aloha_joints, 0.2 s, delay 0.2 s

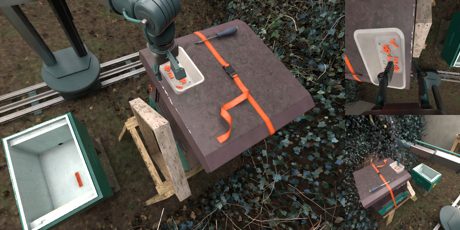R joints -22 99 195 187 11 -96 21, 818 357 998, -1 19 -98, 4 -98 -19, 44. Torso joints 593. Base. Camera 1106 154 1454, -29 29 -91, 48 87 13
[-0.385, 1.736, 0.195, 0.187, 0.185, -1.668, 0.371, 0.46, 0.593, 0.000, 0.000, 0.000]

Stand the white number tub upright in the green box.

[-0.389, 1.713, 0.194, 0.186, 0.184, -1.641, 0.370, 0.46, 0.593, 0.000, 0.000, 0.000]
